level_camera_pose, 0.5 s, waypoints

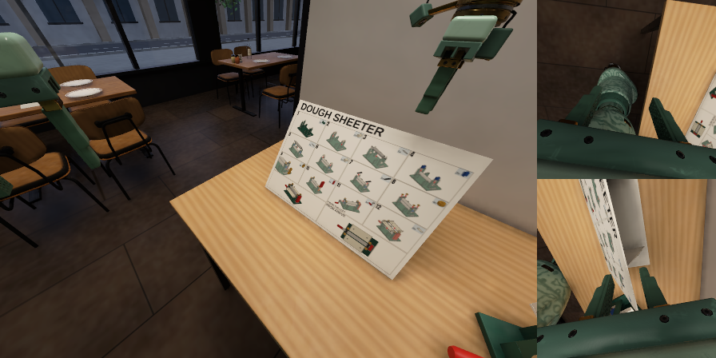R 305 126 350, -9 99 -11, 71 14 69, 38. L -257 131 161, 0 100 0, 79 0 62, 70. Base. Head 1 42. Camera 447, 0 67 74, 100 0 0
R576532338491599489571514569038 L436533290500600500579500562070 B500500500 E500500

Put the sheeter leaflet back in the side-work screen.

R577529336499600498571502570070 L436533290500600500579500561070 B500500501
